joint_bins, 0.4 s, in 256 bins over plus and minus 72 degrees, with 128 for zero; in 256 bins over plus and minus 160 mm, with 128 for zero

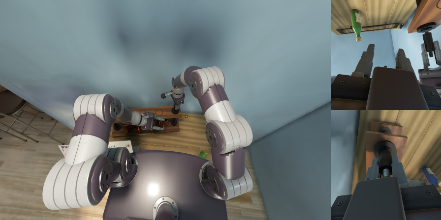R joints -22 40 22 77 -1 41 83, 491 -22 293, 0 -1 -100, -88 -48 0, 26. L joints 10 -19 93 87 79 52 2, 334 63 309, 19 -75 -64, 96 0 29, 46. Torso joints 891. Base. Camera 12 8 974, 54 5 -84, 9 -100 0

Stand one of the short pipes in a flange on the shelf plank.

128 129 128 128 128 127 128 36 128 128 128 128 128 128 128 125 128 128 128 128
